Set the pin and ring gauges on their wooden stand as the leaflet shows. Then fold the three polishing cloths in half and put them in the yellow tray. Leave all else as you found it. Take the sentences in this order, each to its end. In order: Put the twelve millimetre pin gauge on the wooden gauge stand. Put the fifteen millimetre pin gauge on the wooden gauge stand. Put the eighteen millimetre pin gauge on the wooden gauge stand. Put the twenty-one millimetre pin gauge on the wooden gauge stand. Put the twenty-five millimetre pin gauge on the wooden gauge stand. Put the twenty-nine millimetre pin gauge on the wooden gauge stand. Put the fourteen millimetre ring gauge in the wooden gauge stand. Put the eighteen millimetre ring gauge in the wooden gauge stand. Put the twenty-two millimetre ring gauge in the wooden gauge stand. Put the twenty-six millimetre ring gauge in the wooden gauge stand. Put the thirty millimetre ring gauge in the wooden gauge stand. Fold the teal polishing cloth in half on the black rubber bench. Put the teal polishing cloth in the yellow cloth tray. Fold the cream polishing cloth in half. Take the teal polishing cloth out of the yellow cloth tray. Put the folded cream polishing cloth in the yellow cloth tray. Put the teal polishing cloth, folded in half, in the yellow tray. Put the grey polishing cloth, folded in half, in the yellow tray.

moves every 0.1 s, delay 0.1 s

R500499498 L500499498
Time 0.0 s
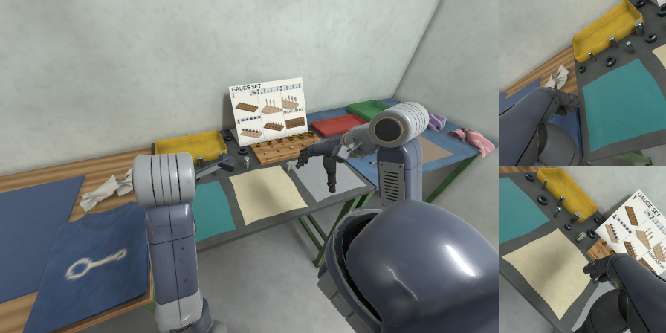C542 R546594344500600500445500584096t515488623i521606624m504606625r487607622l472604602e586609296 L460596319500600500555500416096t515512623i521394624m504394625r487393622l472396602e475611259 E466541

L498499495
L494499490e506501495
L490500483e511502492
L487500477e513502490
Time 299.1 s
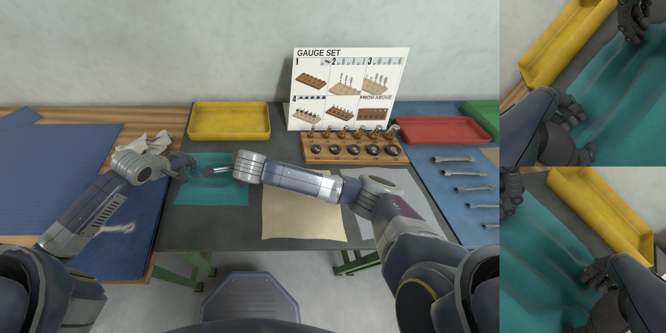C555 R492642341500600501486499599066t515506624i521587625m504588625r487587622l473589609e573603298 L447642341500600502466502406032t516471623i521424625m504424624r487427622l472425609e390606254 E500554

Rt500506501i500497501r500494500l500494500 Lm500501500l500502500
Rt501520501i500492500m500495500
Rt501529499i500487499m500493500 Lt500505501r500501500
Rt502531498i500486499m500493500 Lt500506501i500501500m500500501r500499500l500499500
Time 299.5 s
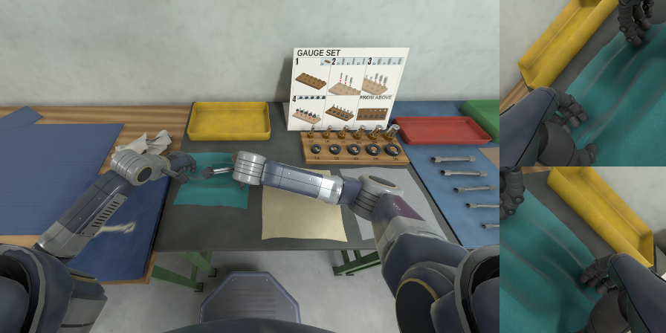C554 R492642341500600501486499599070t515501624i521585626m504588625r487583622l473584609e573603298 L446642341500600502466502406033t515472623i521425625m504425625r487430622l472428609e390606254 E500554

Rt502529496i500489499m500492499r500497500l500497500 Lt500511501i500497500m500496500r500493500l500494501
Rt501518497i500493499m500492499r500492500l500492500 Lt500516501i500492500m500492500r500488500l501490500
Rt500506499i500495500m500491500r500489500l500489500 Lt500516501i500491500m500491500r500487500l501487500
Rt499496501r500490500l500490500 Lt499517501i500492500m500492500
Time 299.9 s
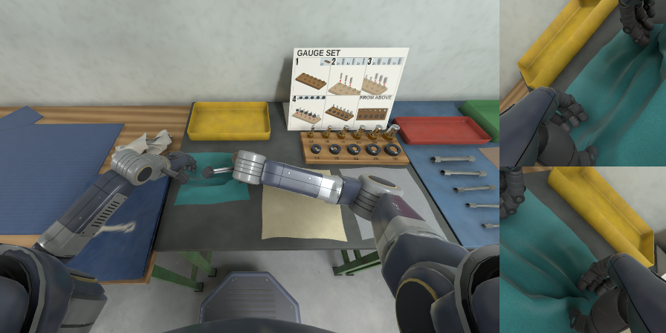C554 R492642341500600501486499599027t516532622i521570624m504579624r487578622l472580609e573603298 L447642341500600502466502406039t515476623i521422625m504422625r487424622l472422610e390606255 E500554

Rt499494502i500499501m500494501r500493500l500493500 Lt499517501i500497500m500494500
Rt500495501m500494500r500495500l500495500 Lt499517500m500497500
Rt500496501 Lt500517500m500501500
Rr500497500l500498500 Lt500515500
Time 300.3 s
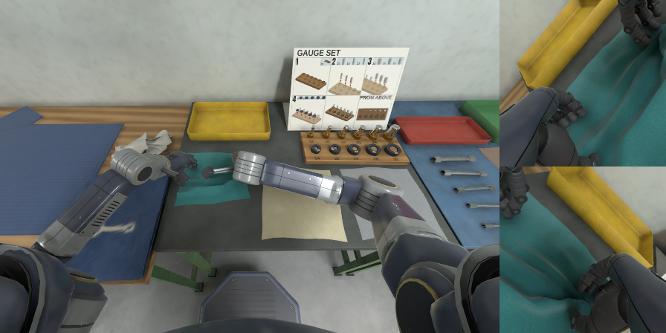C555 R492642341500600502486498599029t515528623i521567625m504576625r487567622l472569609e573603298 L447642341500600501466501406057t515486624i521415625m504414625r487416622l473413610e390606255 E500554

Rt500497501
Rm500496500l500499500 Lt500511500
Rt500496501 Lt500506500i500501500r500502500l500502500
Rl500499500 Lt501494500i500504500m500502500r500505500l500506500
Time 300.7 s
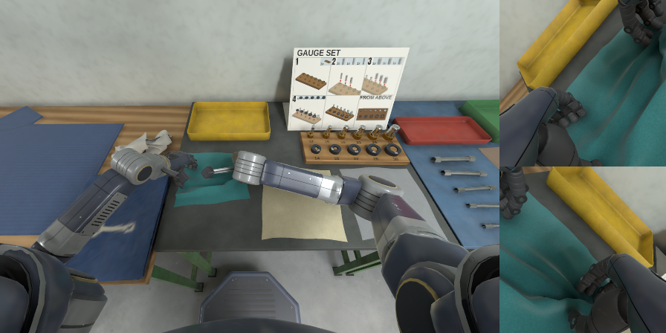C555 R492642341500600501486499599028t516527623i521567625m504573625r487564622l472567609e573603298 L447642341500600501466501406062t515493625i521415625m504416625r487416622l473413610e390606255 E500554

Lt501485499i500508500m500504500
Rr500499500 Lt502477497i500511499m500505499
Lt501481498m500505499r500503500l500502500
Rl500499500 Lt501487499m500505500r500506500l500505500
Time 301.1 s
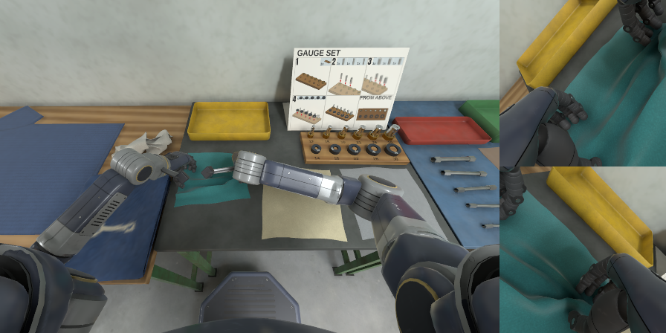C554 R493642341500600501486499599028t515527623i521567625m504572625r487564622l472566609e573603298 L446642341500600501466501406051t515487624i521423625m504419625r487420622l473419610e390606255 E500554

Lt500495500i500502500m500505500r500508500l500507500
Lt500498500
Lm500503500r500504500l500504500
Lt500499500i500499501m500500501r500501500l500501500
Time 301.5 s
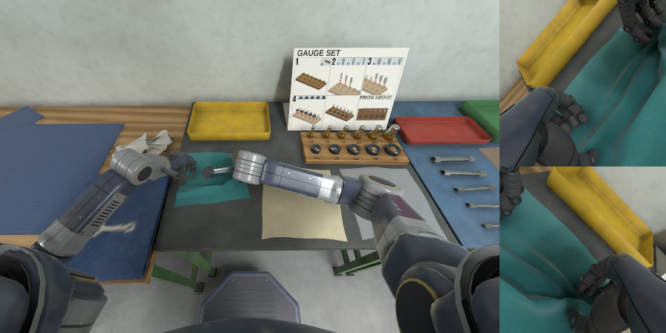C554 R492642341500600501486499599028t515527624i521567625m504572625r487563622l472565609e573603298 L446642341500600501466501406038t515479624i521428624m504425624r487428622l473426610e390606255 E500554

Lt500502501i500496501m500498501r500496500l500496500
Lt500506501i500494501m500495501r500492500l500492500
Li500493500r500492500l500492500
L500503499t500507500i500494500m500496500
Rm500498500 Lt500507500m500497500
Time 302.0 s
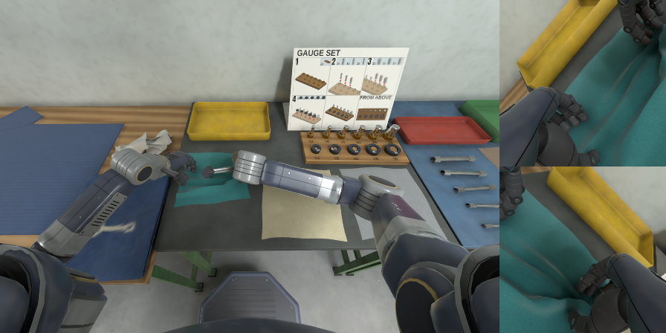C554 R492642341500600501486499599028t516526624i521567625m504572625r487563622l472565609e573603298 L446642341500600501466501406043t515481624i521423625m504423625r487422622l473420610e390606255 E500554

Lt500508500i500499500m500497500
Lt500503501i500502500m499500500r500502500
Lt500500501i500505500m500504500r500505500l500503499
Lt500499501
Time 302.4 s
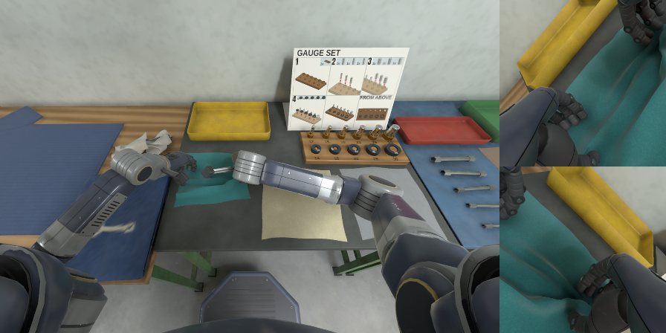C554 R492642341500600501486499599028t516526624i521567625m504572625r487563622l472565609e573603298 L447642341500600501466501406046t515481624i521421625m504421625r487421622l473418610e390606255 E500554

Li500501500m501500500r500504500l500506500
Lt501489498i500505499m500502499r500504500l500505500
Lt502479495i500510498m500505499
Lt502476494i500512498m500506499l500502500
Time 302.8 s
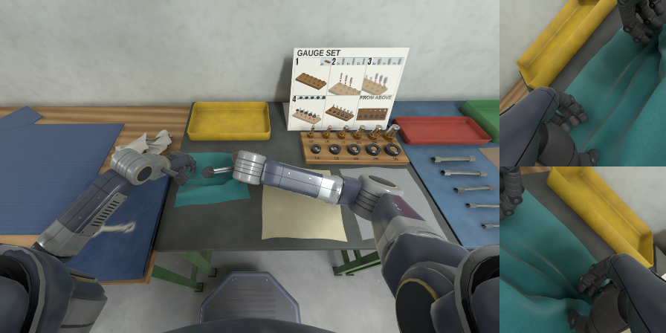C554 R492642341500600501486499599028t516526624i521567625m504572625r487563622l472565609e573603298 L446642340500600501466501406038t515479624i521426625m504424624r487427622l473425609e390606255 E500554

Lt502479494i500510498m500506499r500503500l500503500
Lt501489497i500510498m500506499r500504500l500505500
L500502498t500498500i500507499m500505500r500505500l500505500
Lt499505503i500501501r500505500l500505500
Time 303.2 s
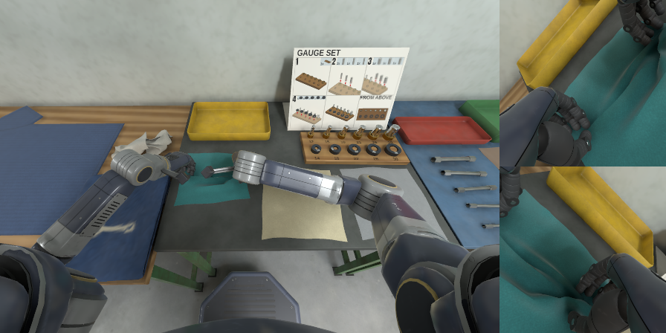C555 R492642341500600501486499599028t516526624i521567625m504571625r487563622l472565609e573603298 L446642341500600502466502406005t517454618i521439623m504430623r487431622l472430609e390606254 E500554

Lt499509504i500497502m500503501r500504500l500504500
Lt499509504r500503500l500503500
Lt499507503i500497501r500503500l500503500
hold
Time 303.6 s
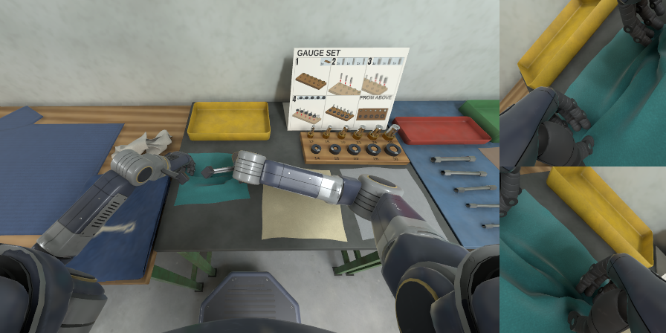C555 R492642341500600501486499599028t516526624i521567625m504571625r487563622l472565609e573603298 L447642341500600502466502406014t516463622i521438624m504431625r487436622l472434609e390606254 E500554

Lt499503501
Rt500499500m500498500 Lt499504501i500498501r500501500l500501500
Rt500504500i500497500m500496500 L500500498t499505501
Rt500510498i500494499m500495499 L500498498
Rt501514496i500492498m500493498 L500495498
Rt501513496i500493498m500492498r500498500l500498500 L500494499i500499500m500500501
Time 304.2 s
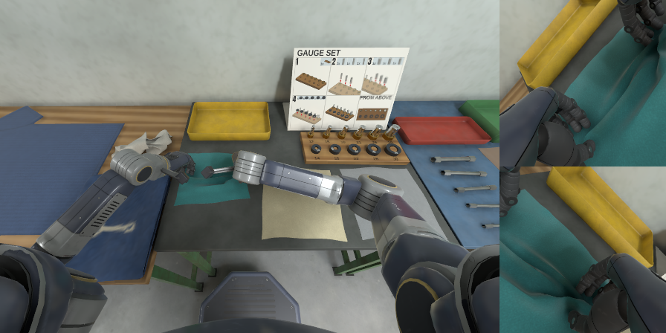C554 R492642341500600501486499599024t515529623i521564625m504571625r487563622l472565609e573603298 L446642341500600501466501406018t515468624i521435625m504433625r487438622l472437609e390606254 E500554

Rt501508498i500495499 L502495503499500500500t500507501i500494500m500495501r500494501l500495501
Rm500495500r500498500l501498500 L504497507t500519501i500483501m500484501r500481501l499483502
Ri500497500r500498500l501498500 L504499506t500527501i500476501m500482501r500475500l499474499
Rt500503500i500497500m500495500r500497500l500497500 Lt500523500i500480500m500482500l500477497
